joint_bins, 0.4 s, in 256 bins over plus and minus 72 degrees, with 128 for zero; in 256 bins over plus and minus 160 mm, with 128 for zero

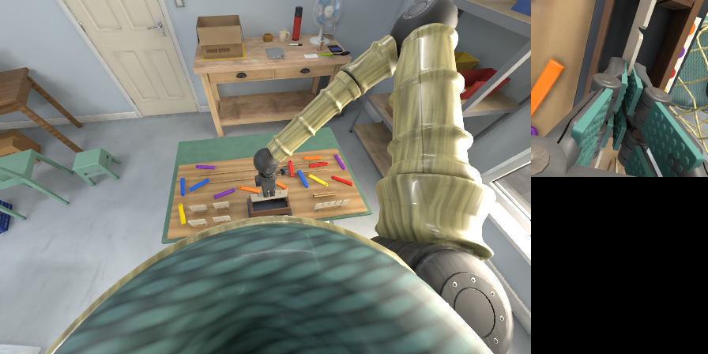R joints 111 33 39 134 -104 -53 16, 477 -131 152, 0 -6 -100, -99 13 0, 2. Torso joints 834. Base. Head -15 57. Camera 119 -19 849, 53 -14 -83, -26 -97 0

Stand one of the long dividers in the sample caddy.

127 129 128 128 126 130 128 0 128 128 128 128 128 128
